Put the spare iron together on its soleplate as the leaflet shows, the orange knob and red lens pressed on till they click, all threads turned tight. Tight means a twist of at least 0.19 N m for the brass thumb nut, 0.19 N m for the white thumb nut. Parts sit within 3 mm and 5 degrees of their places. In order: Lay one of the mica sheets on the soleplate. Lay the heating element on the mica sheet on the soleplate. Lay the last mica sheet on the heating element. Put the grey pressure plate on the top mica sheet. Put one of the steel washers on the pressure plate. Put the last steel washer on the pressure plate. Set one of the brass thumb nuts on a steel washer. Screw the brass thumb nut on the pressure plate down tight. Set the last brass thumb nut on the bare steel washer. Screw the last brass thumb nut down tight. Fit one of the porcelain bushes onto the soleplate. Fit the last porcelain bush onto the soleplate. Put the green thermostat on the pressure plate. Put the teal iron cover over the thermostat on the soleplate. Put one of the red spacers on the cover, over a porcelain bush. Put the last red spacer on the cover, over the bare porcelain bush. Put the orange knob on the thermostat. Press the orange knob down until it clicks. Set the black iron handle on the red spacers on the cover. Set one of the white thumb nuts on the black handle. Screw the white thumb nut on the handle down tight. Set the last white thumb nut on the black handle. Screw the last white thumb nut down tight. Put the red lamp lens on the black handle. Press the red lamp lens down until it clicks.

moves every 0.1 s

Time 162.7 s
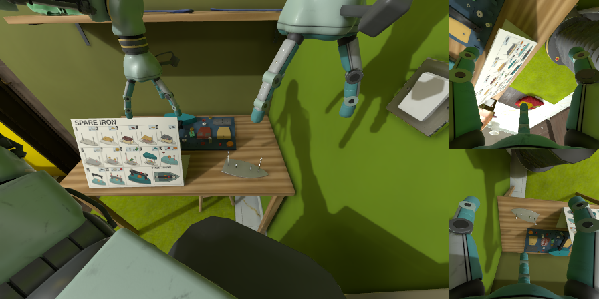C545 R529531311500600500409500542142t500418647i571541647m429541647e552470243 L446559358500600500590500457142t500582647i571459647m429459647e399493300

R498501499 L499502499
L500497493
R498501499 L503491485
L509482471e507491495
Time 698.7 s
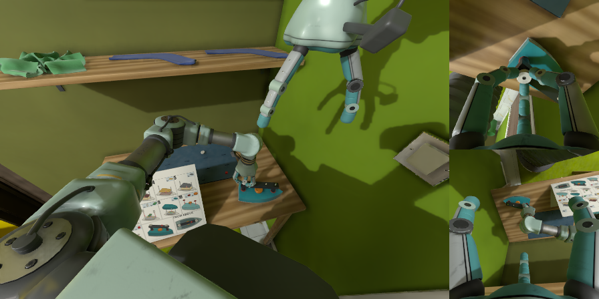C544 R532533312500600500409500542142t500418647i571541647m429541647e558471246 L523651350500600500548500588019t500518646i515491646m484491646e455575344

L500500499500569500500
L500500499500569500500
L500500499500557500500
L500500499500536500500
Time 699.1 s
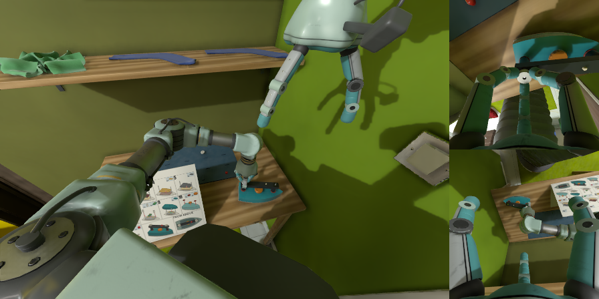C544 R532533312500600500409500542142t500418647i571541647m429541647e558471246 L523651350500600499596501527019t500518646i514491646m484492646e455578343

Lt500494497i492507495m510503495
Lt500495498i494506497m508502497
hold
hold
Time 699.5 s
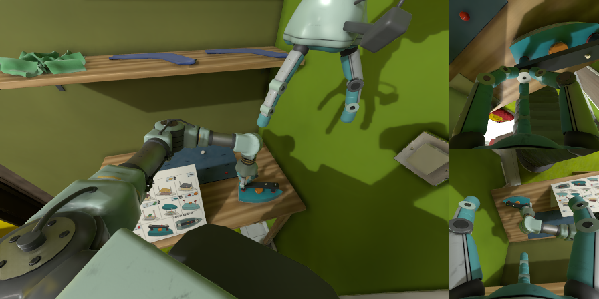C544 R532533312500600500409500542142t500418647i571541647m429541647e558471246 L523651350500600499599500514020t500518646i515491646m484491646e455579343

L500500499500497500500t500497499i497503498m504501498
L500500499500494500500t500500499i499500500m500501500
L500499499t500501500i501499500m499499500
Lt500503500i502499500m498499500
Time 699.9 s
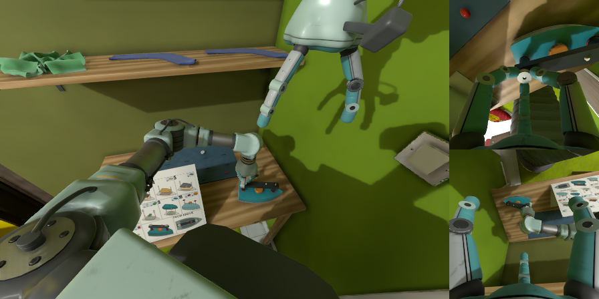C544 R532533312500600500409500542142t500418647i571541647m429541647e558471246 L523651350500600499598500519022t500520646i516491647m483491647e455578343

Lt500504500i503498499m497498499
L500500498501496500500
L500500498501476500500t500501500i504498500m498499500
L500500498500454500500t500501501m498499501
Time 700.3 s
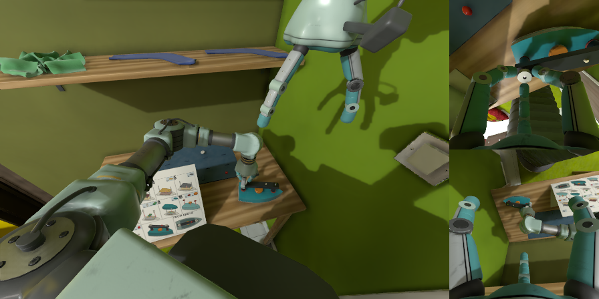C544 R532533312500600500409500542142t500418647i571541647m429541647e558471246 L523650350500600500597500526029t500523646i519489646m480489646e455578343

L501500499500436500500m499499501
L501500499500430500500
L501501499500429500500
L500501498500429500500
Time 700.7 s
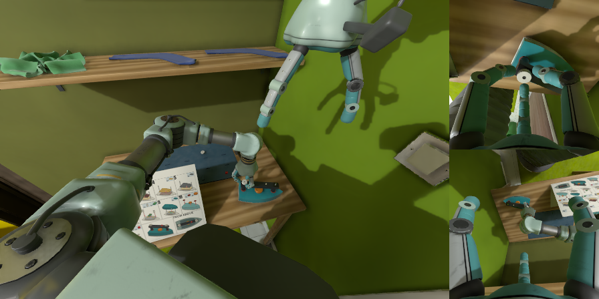C544 R532533312500600500409500542142t500418647i571541647m429541647e558471246 L523650350500600500550500587032t500524647i521488646m479488647e455575344

L500500498500429500500
L500500498500429500500
L501500499500429500500
L500501499500429500500
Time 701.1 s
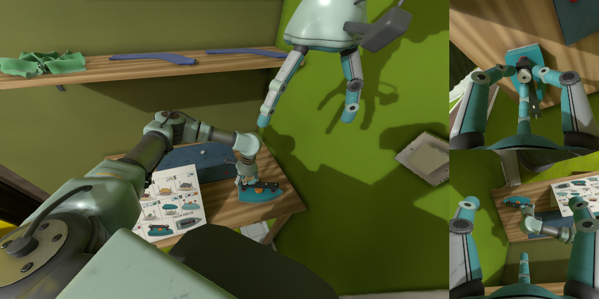C544 R532533312500600500409500542142t500418647i571541647m429541647e558471246 L523650349500600500468500595032t500524647i521488646m479488647e456571345

L500500499500429500500
L500500499500429500500
L500500499500429500500e508484502
L501500499500429500500
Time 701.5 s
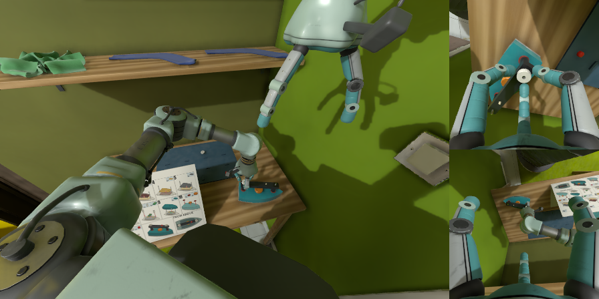C544 R532533312500600500409500542142t500418647i571541647m429541647e558471246 L523650350500600500408500538032t500524647i521488646m479488647e457567345

L500500499500429500500
L500500498500429500500
L500501498500429500500
L500501499500429500500
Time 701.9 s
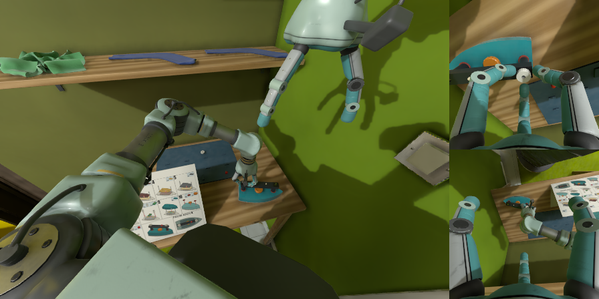C544 R532533312500600500409500542142t500418647i571541647m429541647e558471246 L523650350500600501410500456032t500524647i521488646m479488647e459562346

L500501499500429500500
L500501499500433500500
L500502499500452500500
hold
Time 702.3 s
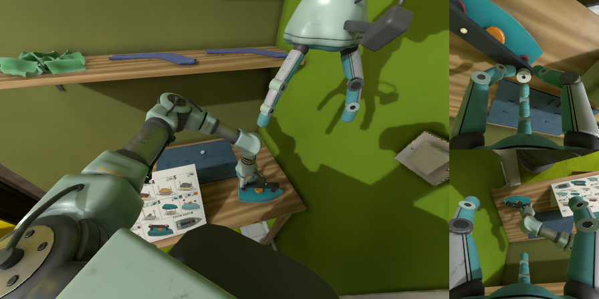C544 R532533312500600500409500542142t500418647i571541647m429541647e558471246 L523650350500600500467500405032t500524647i521488646m479488647e462558346

hold
hold
L500500498500500500500
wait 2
L501501498
hold
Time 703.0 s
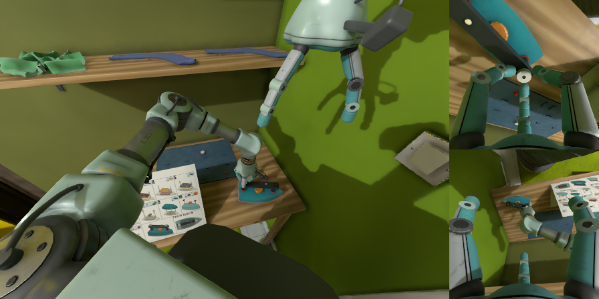C544 R532533312500600500409500542142t500418647i571541647m429541647e558471246 L523650350500600500474500403032t500524647i521488646m479488647e462558346

hold
hold
Lt500495500i497502500m504502500
Lt500494500i496502500
Lt500494500i496502500m505502500
